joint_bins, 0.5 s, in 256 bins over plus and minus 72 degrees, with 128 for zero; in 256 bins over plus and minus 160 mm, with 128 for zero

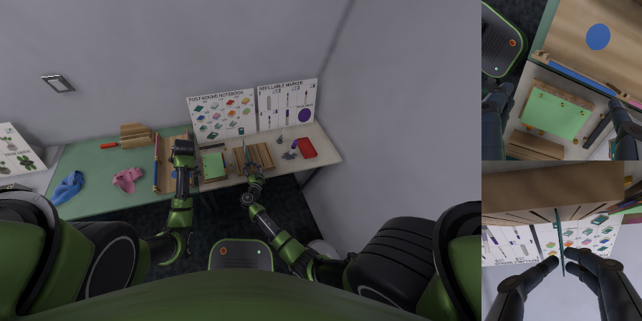R joints -38 -7 84 -88 -63 4, 560 -40 869, 95 25 -18, -25 97 0, 7, tips 0 -13 146, 12 11 146, -12 12 146. L joints 3 4 109 -21 -78 -150, 532 279 901, 0 0 -100, 82 57 0, 126, tips 0 75 145, 12 -74 147, -12 -74 147. Torso joints 657. Base. Head 2 58. Camera 101 2 1648, 52 1 -85, 3 -100 0

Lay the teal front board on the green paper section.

128 128 128 128 128 128 0 128 152 114 128 109 119 128 110 119 128 128 128 128 128 128 255 128 128 128 128 128 128 128 128 128 128 128 128 128 128 128
